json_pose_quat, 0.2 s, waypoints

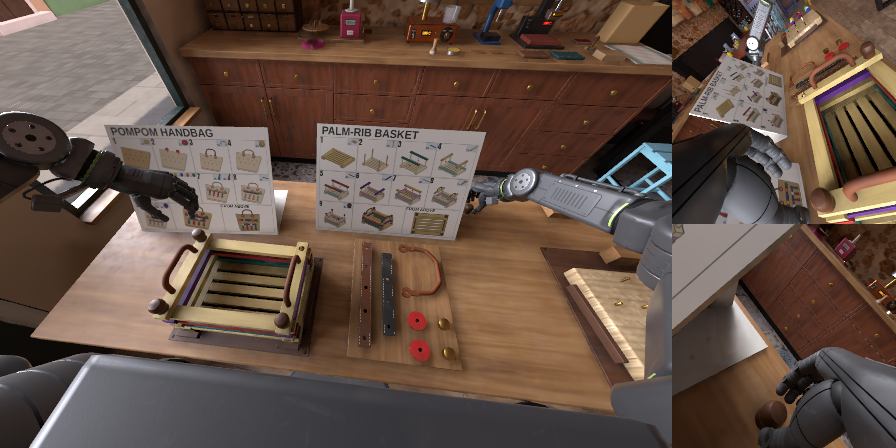R 646 -375 30, -1 0 -100, 96 29 -1, 34, tips 13 16 105, 17 62 105, 4 62 105, -11 64 103, -23 65 92. L 384 362 213, 0 0 -100, -36 93 0, 38, tips 12 -14 105, 18 -65 105, 4 -65 105, -11 -65 102, -24 -66 92. Base. Camera 127 8 572, 59 6 -80, 10 -99 0
{"right": {"position": [0.646, -0.375, 0.030], "rotation": [0.003, -0.595, -0.804, 0.003], "gripper": 0.034, "thumb": [0.013, 0.016, 0.105], "index": [0.017, 0.062, 0.105], "middle": [0.004, 0.062, 0.105], "ring": [-0.011, 0.064, 0.103], "little": [-0.023, 0.065, 0.092]}, "left": {"position": [0.384, 0.362, 0.213], "rotation": [0.000, 0.183, -0.983, 0.001], "gripper": 0.038, "thumb": [0.012, -0.014, 0.105], "index": [0.018, -0.065, 0.105], "middle": [0.004, -0.065, 0.105], "ring": [-0.011, -0.065, 0.102], "little": [-0.024, -0.066, 0.092]}, "base": [0.000, 0.000, 0.000]}

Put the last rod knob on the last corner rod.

{"right": {"position": [0.646, -0.375, 0.025], "rotation": [-0.001, -0.595, -0.804, 0.000], "gripper": 0.032, "thumb": [0.013, 0.017, 0.105], "index": [0.017, 0.061, 0.105], "middle": [0.003, 0.061, 0.105], "ring": [-0.011, 0.062, 0.103], "little": [-0.023, 0.063, 0.092]}, "left": {"rotation": [0.000, 0.186, -0.983, -0.001], "little": [-0.024, -0.067, 0.092]}, "base": [0.000, 0.001, 0.000]}
